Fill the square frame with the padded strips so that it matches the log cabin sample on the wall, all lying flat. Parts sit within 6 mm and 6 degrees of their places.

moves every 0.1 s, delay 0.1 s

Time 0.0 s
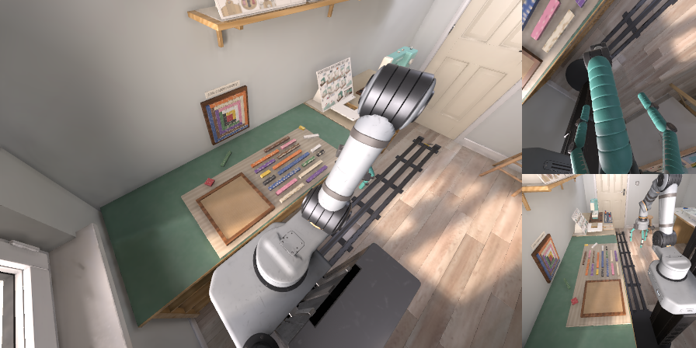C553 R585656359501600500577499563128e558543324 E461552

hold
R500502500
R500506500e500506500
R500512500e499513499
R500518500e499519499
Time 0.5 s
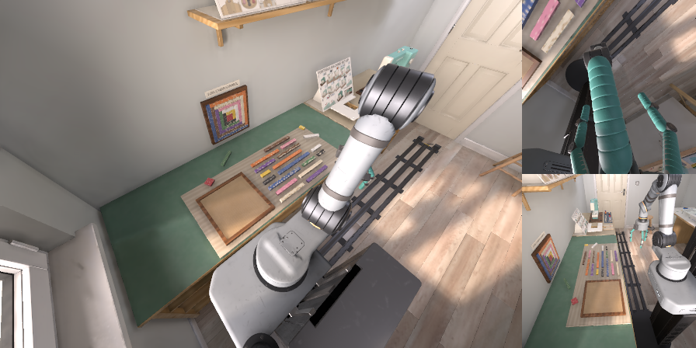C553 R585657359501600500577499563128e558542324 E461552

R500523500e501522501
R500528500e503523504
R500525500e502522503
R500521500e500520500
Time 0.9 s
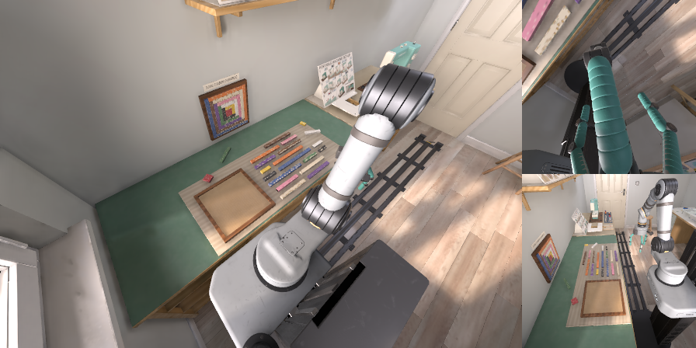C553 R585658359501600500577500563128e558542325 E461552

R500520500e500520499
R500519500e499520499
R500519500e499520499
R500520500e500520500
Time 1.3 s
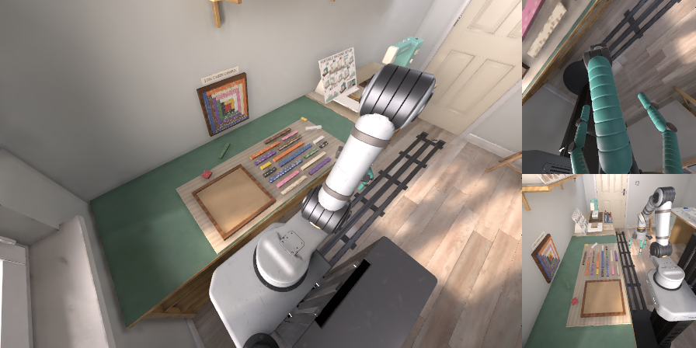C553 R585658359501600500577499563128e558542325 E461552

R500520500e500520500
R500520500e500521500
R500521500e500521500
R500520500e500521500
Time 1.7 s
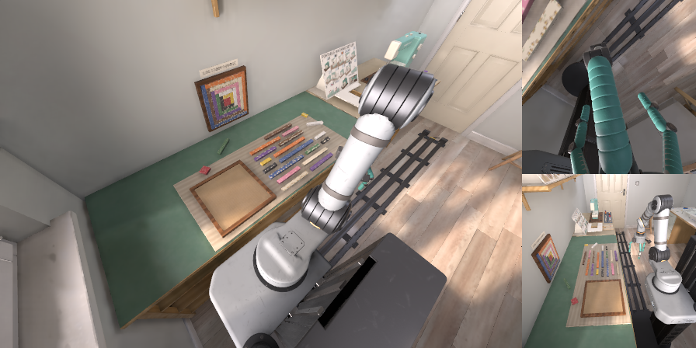C553 R585658359501600500577499563128e558543325 E461552

R500520500e500520499
R500520500e500520500
R500518500e499520499
R500513500e497518496
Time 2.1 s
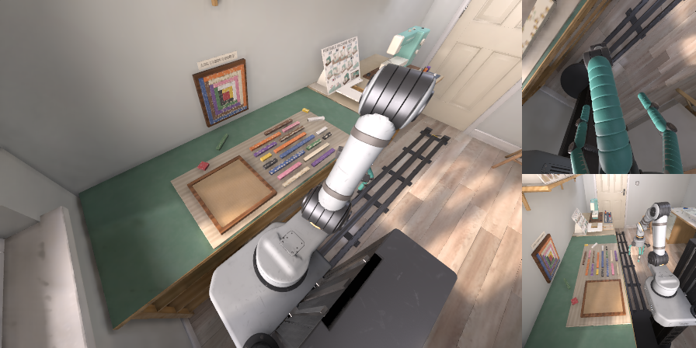C553 R585658359501600500577499563128e558542325 E461552

R500506500e497511497
hold
hold
hold
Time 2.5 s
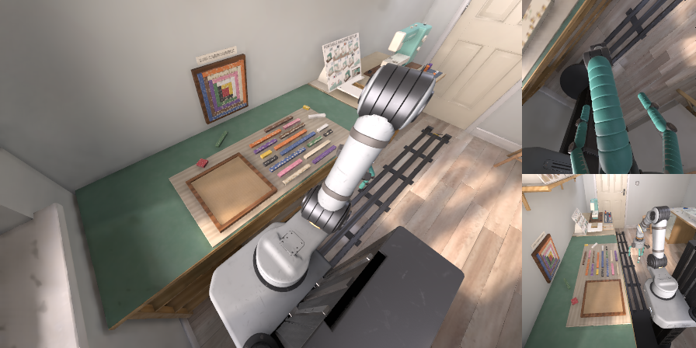C553 R585656359501600500577499563128e557543324 E461552

hold
hold
B500495500
B500484500
B500470500
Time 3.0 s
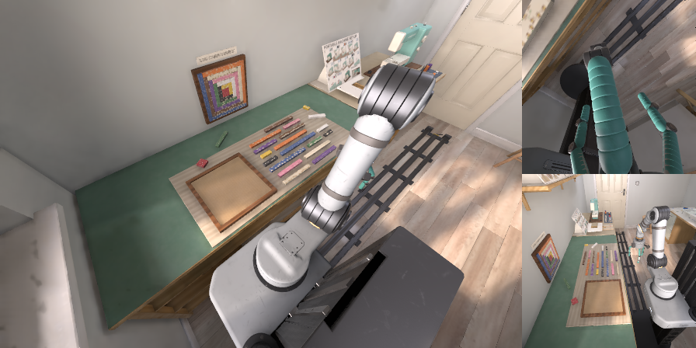C553 R585656359501600500577499563128e558543324 E461552

B500456499
B500446499
B500441499
B500439500
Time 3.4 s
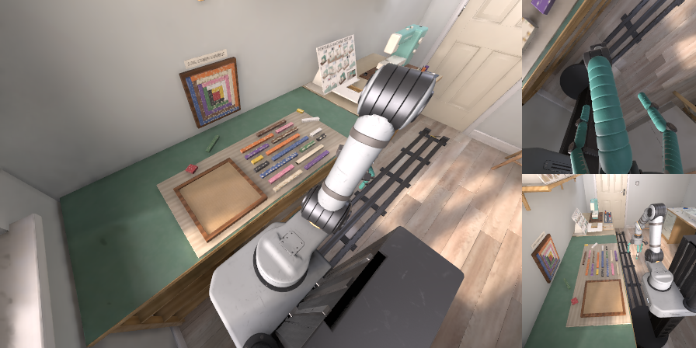C552 R585656359501600500577499563128e558543324 E461552

B500441499
B500447499
B500456499
B500469500
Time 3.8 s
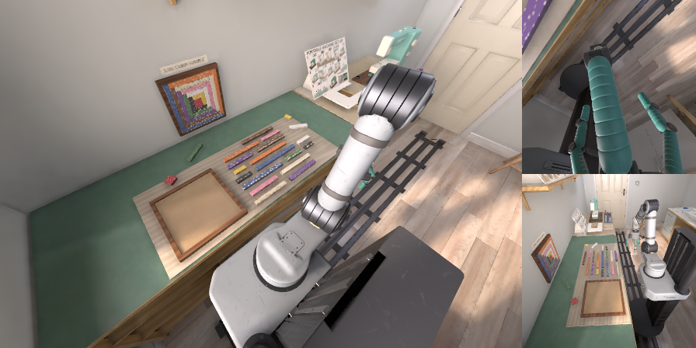C553 R585656359501600500577499563128e559543325 E461552

B500483500
hold
hold
hold
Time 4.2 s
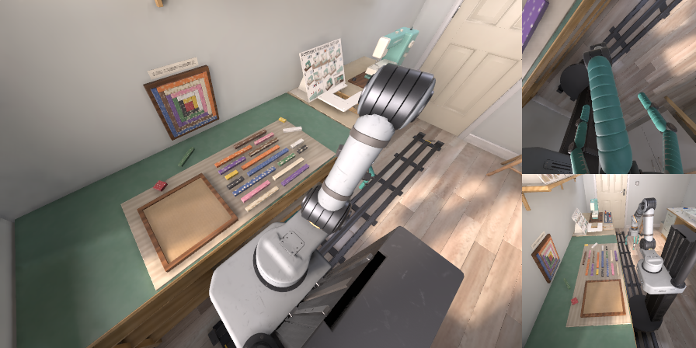C553 R585656359501600500577500563128e557543324 E461552

hold
hold
hold
hold
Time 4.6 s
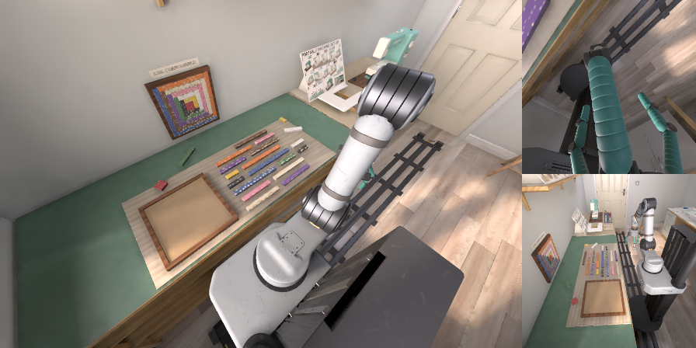C553 R585656359501600500577499563128e557543324 E461552

E507500
E529499
E561497
E593495
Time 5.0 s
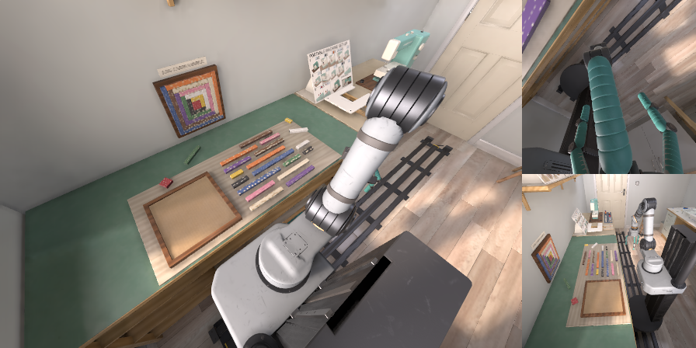C552 R593656353501600500581499558128e563543320 E464552

E612494
E614494
E596495
E564497
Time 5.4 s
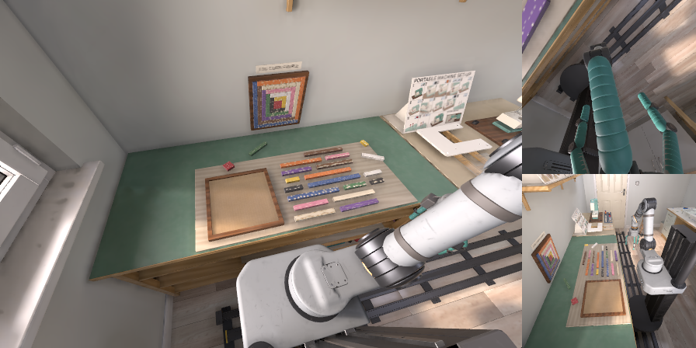C551 R638657299501600500599499516128e596543283 E491551

hold
hold
hold
hold
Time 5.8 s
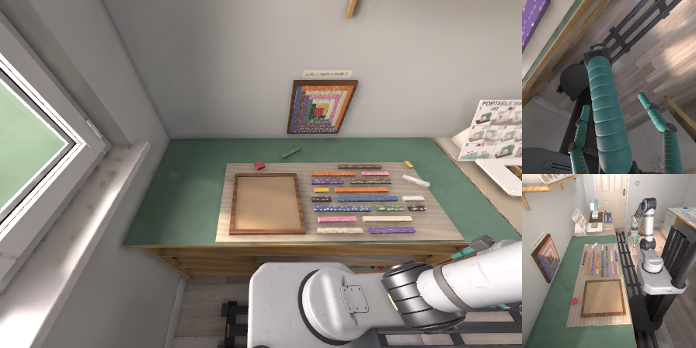C551 R647657276501600500600499500128e603543266 E500550

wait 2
R498500507500499500460
R494500515500497500460
R489500529500494500460
R484500542500491500460
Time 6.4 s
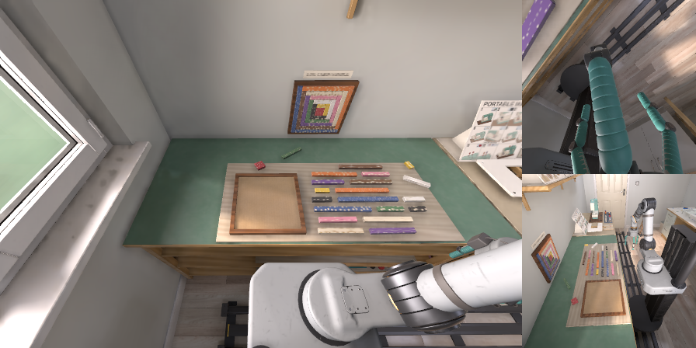C551 R646657278501600500600499502123e603543268 E500550

R481500553500489500460
R479500558500489500460
R478500559500489501460
R477500559501488501460
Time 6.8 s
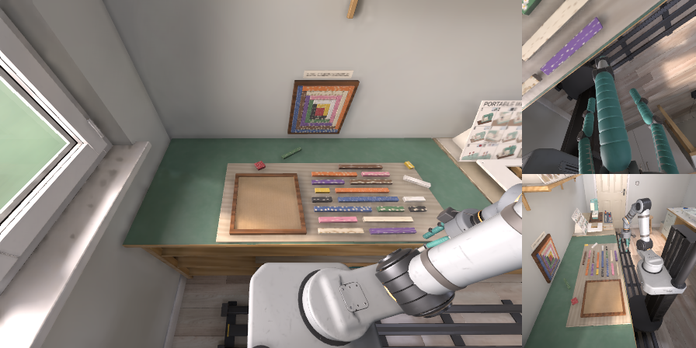C551 R639657300501600499599499517089e599543279 E500550

R478500559501488500468
R478500559501489500500
R478503560501489501500
R478506559501489501500
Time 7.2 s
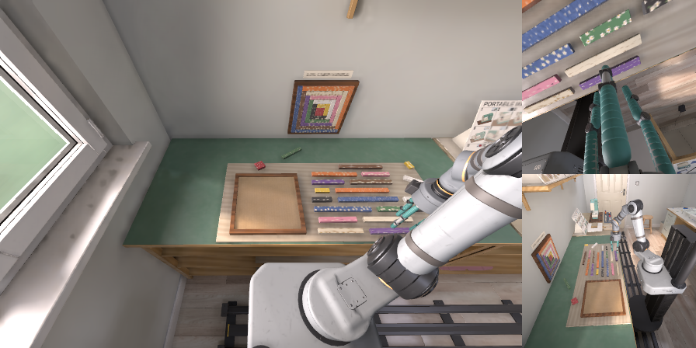C551 R629657326501600499594499533053e596544295 E500550

R480509554501490500500
R483512548501491500500
R488513534501493500500
R493513521501496500500
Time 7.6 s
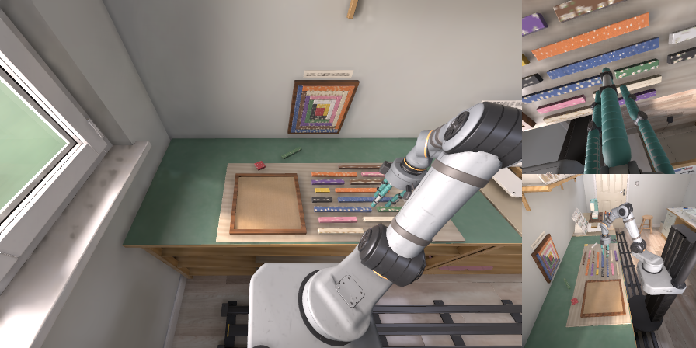C551 R620661349500600499588500547048e595549312 E500550

R498508509
R500502502
hold
hold
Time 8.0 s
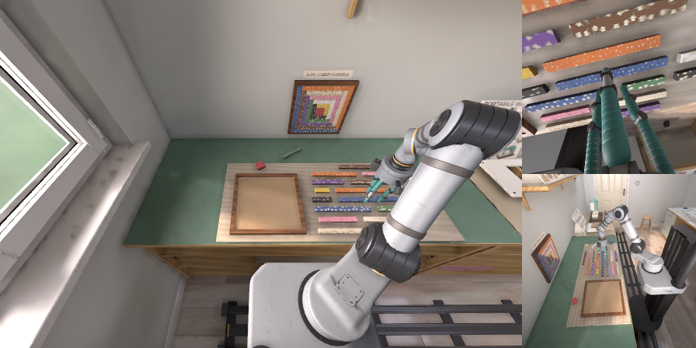C551 R618664355500600499586500550048e595551317 E500550

R503506501500499500500
R506512503
R506513503
R503510501
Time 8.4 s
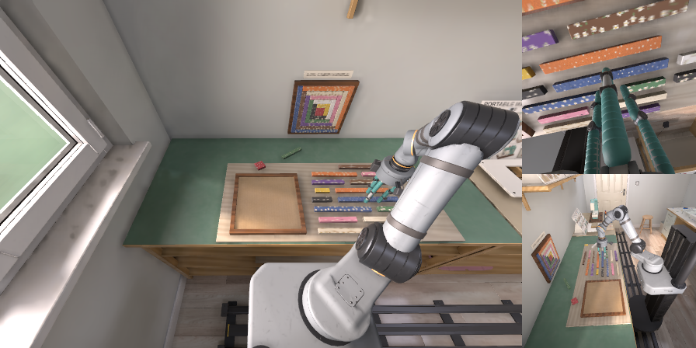C551 R619667356500600500586500551048e596553319 E500550

R501507500
R500506500501500500480
hold
R500501500
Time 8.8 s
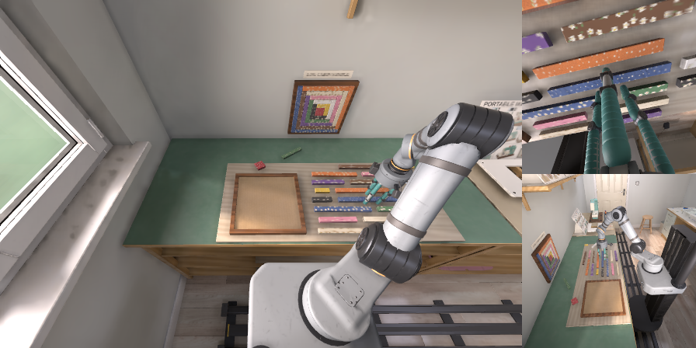C551 R620670356500600500586500551047e598555320 E500550

hold
hold
hold
hold
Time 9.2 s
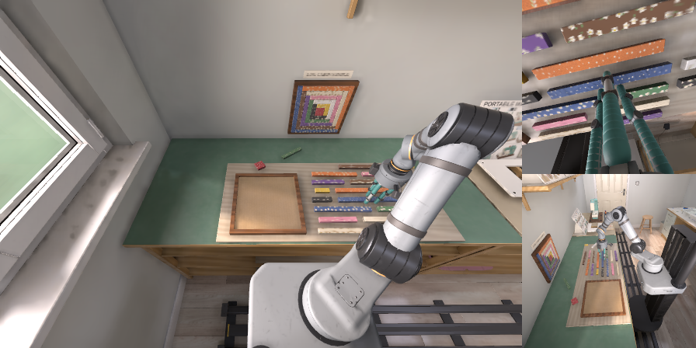C551 R620671356500600500586500551033e598555320 E500550

R500500500500500500492
R500499500
R500491500
R499482500
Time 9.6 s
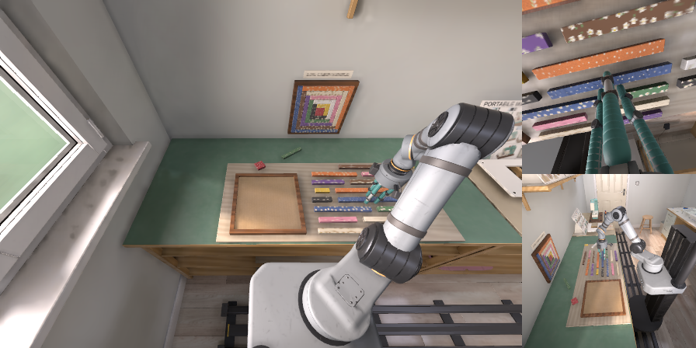C551 R620670356500600500586500551032e598555320 E500550

R493479500500497500500
R485482500500494500500
R470487500499489500500
R456490500499485500500
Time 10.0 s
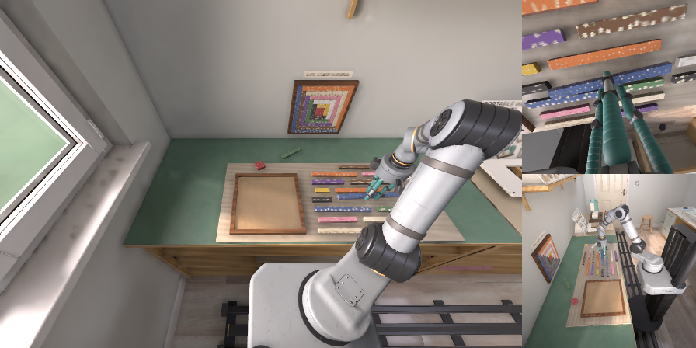C551 R617663356500600501584499555032e593551316 E500550

R447494500499482500500
R442497499499480501500
R440499499500480501500
R439500499500480501500
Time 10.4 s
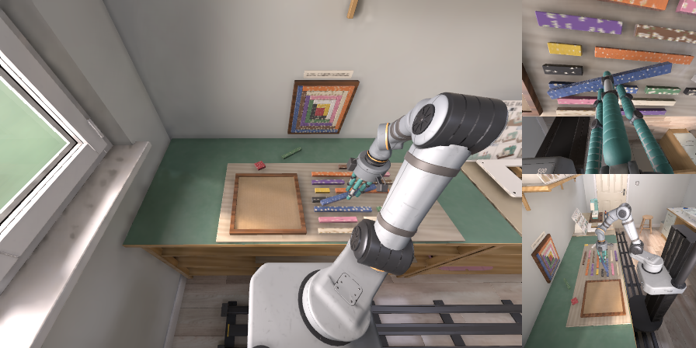C551 R592660356501600500564499577032e581546314 E500550

R439500499499480501500
R439500500499480501500
R440500500500480501500
R439500499500480501500
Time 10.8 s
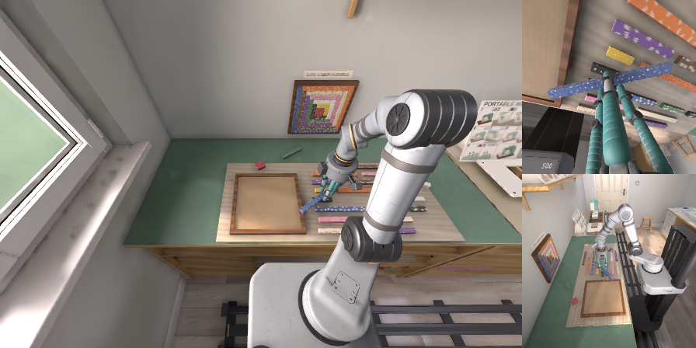C551 R565660356501600500538500593032e568544314 E500550

R439500499500480501500
R439500500499480501500
R440500501499480501500
R440500500500480501500
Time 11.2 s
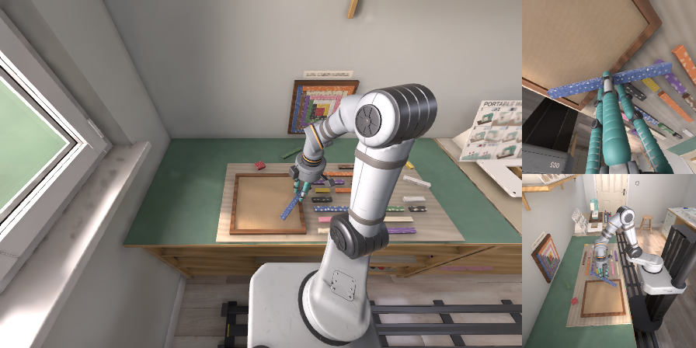C551 R539659356501600500508500600032e554543316 E500550

R439500500500479501500
R439500500500480501500
R439501500500480501500
R440502500500480501500
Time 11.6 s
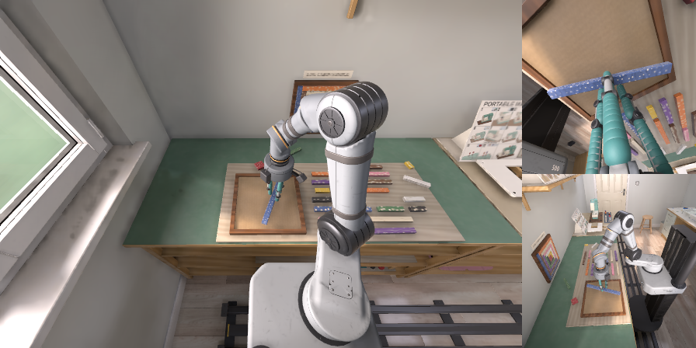C551 R512660356501600500478500598032e539545320 E500550

R445503501500481501500
R452504500500484501500
R466504500501489501500
R480504500501493501500
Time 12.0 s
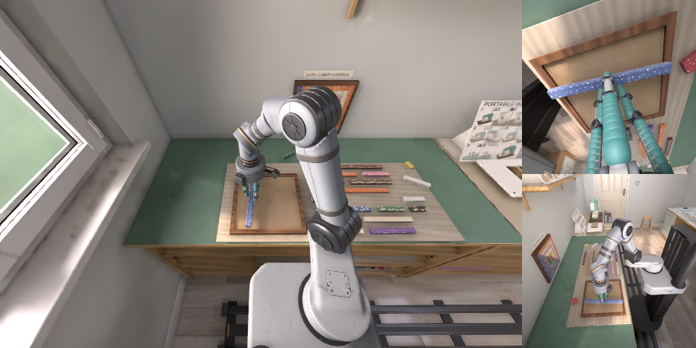C551 R490661356501600499453501588032e523549324 E500550

R491502501
hold
R500500500
hold
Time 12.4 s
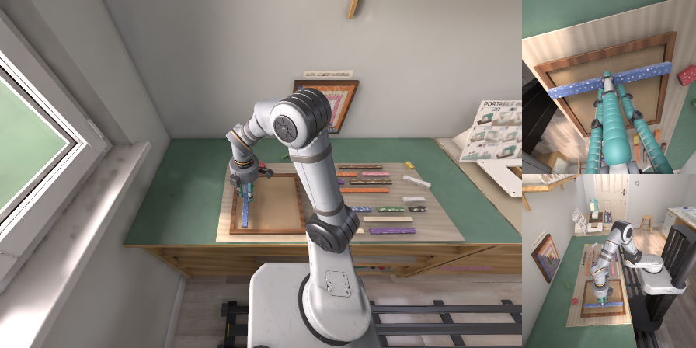C551 R486662356500600500449500586032e519550325 E500550

R498501500
R487504502502500500500
R477507503504500500500
R481508502504500500500
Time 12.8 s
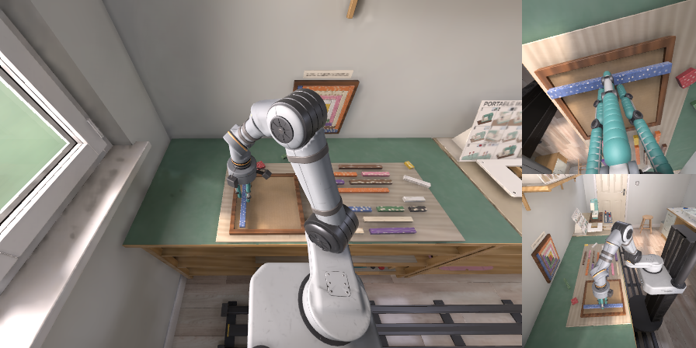C551 R484663357500600501450499587032e517551325 E500550

R493507500
R500503498501500501500
R501501496
R500501497500500500500
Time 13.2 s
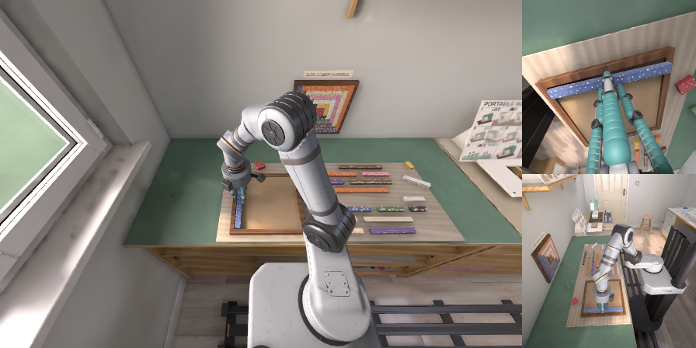C551 R479666356499600505450496586032e513552325 E500550

R500502498
R500504499497500500500
R499504499497500500500
R497504500498500500500
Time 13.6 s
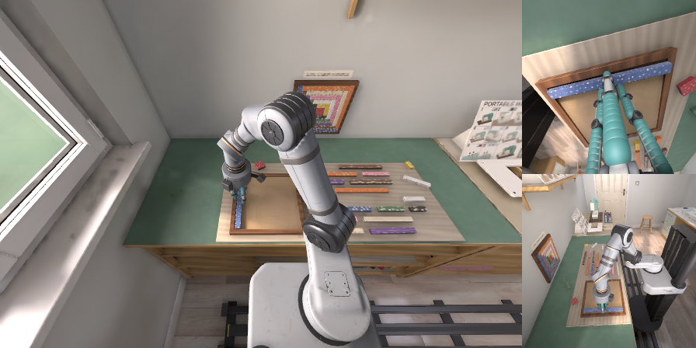C551 R479667357500600502450498586032e513552326 E500550

R496502500499500500500
R496501500
hold
hold
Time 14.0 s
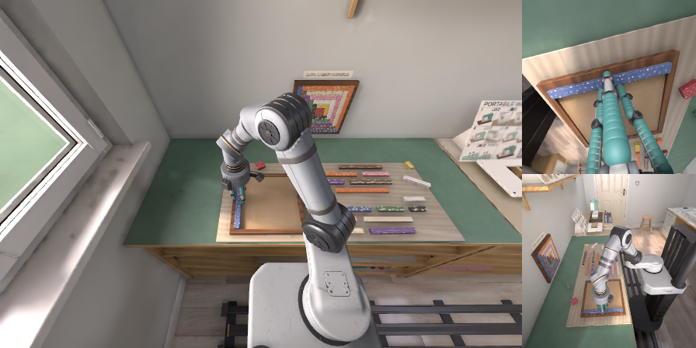C551 R478667357500600501449499586032e511554327 E500550

R499500499500501500513
hold
hold
R500500500
hold
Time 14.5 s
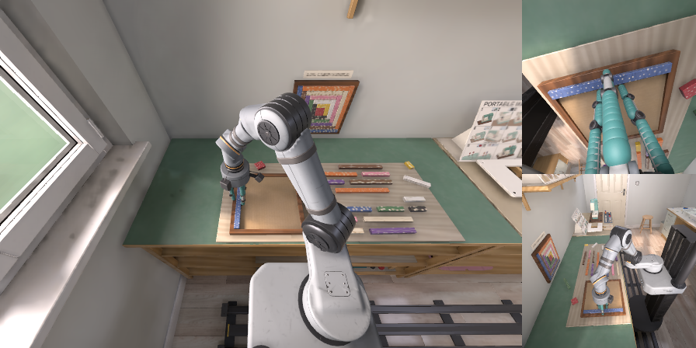C551 R478667357500600501450499587044e511554327 E500550

hold
R500497500
R500490500
R504488500499501500503
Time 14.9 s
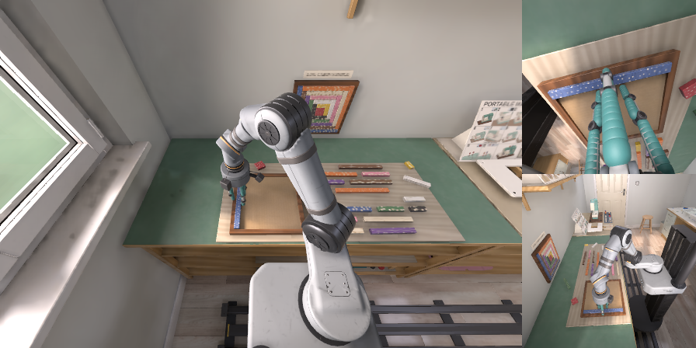C551 R478667357500600501450499587045e511553327 E500550

R511491499499504500500
R523495498500510500500
R537497496500517500500
R550498494500522500500
